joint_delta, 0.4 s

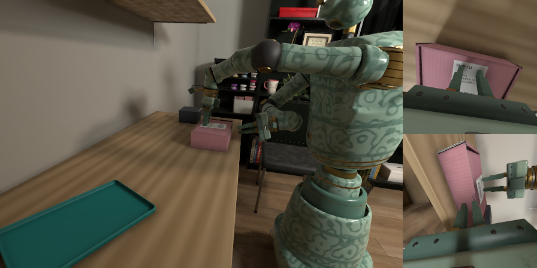R joints 57 7 -98 111 23 -139 53, 455 23 827, 95 -4 -30, 30 -1 95, 12. L joints 108 3 -114 60 127 -82 77, 613 21 846, 9 0 -100, -4 -100 0, 30. Torso joints 236. Base. Camera 484 918 1109, 15 -93 -34, -98 -18 5

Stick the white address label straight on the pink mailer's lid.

R532506511477525559478500 L505510495535489512520501 B500500500
